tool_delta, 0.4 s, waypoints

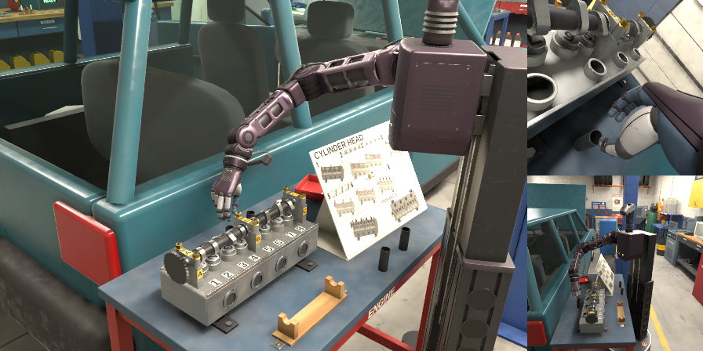R -75 653 1195, 1 100 -1, -42 0 -91, 29, tips 13 21 104, 20 61 105, 5 63 105, -8 34 54, -18 33 49. Base. Camera 1559, 1 41 91, 100 -2 0

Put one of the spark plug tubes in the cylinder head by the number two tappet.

R497500515500499500510t500493501i500503500m500502501r500500500l501500501 B500500500
